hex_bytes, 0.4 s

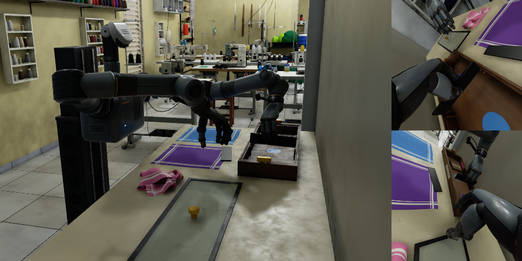R 52 370 1229, 0 100 -1, 79 1 61, 56, tips 17 11 123, 27 83 125, 6 83 124, -16 83 121. L 287 411 1417, 11 99 -10, 49 3 87, 0, tips 17 -39 123, 25 -58 124, 6 -54 124, -13 -51 120. Base. Camera 501, 0 26 97, 100 1 0

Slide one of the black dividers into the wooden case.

8008008008008008006A680080080080080080080080080080080080080E82484F800800800FFF800800800800800800800800800800800800800800800
